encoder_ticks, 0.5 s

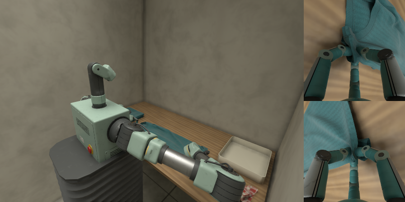R joints 66 78 -93 129 -152 50 31, 443 -314 847, 54 24 -80, -73 -35 -59, 3, tips 0 -12 144, 8 2 142, -8 4 143. L joints 51 69 -74 129 -156 63 27, 462 270 847, 55 -24 -80, 72 -35 60, 4, tips 0 12 144, 8 -5 142, -8 -4 143. Torso joints 355. Base. Camera -254 -624 1531, 67 65 -36, 70 -71 2
2794,2931,984,3511,322,2618,2402,3,0,-12,144,8,2,142,-8,4,143,2630,2836,1203,3513,271,2765,2351,4,0,12,144,8,-5,142,-8,-4,143,355,0,0,2048

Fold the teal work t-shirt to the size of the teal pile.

2788,2937,982,3510,337,2606,2399,15,0,8,131,-17,-10,123,17,-9,123,2622,2844,1202,3515,294,2752,2348,14,0,-8,131,-16,9,124,17,9,123,355,0,0,2048
